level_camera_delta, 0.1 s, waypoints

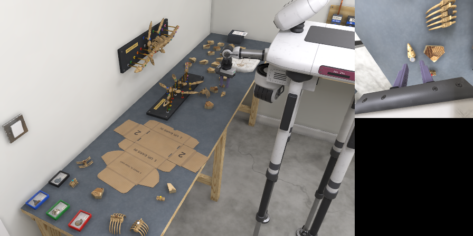R 287 1000 1691, -1 100 0, -84 -1 55, 30. Base. Camera 1062, -1 60 80, 100 1 0

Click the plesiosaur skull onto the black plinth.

R505508500500497499500 B500500500
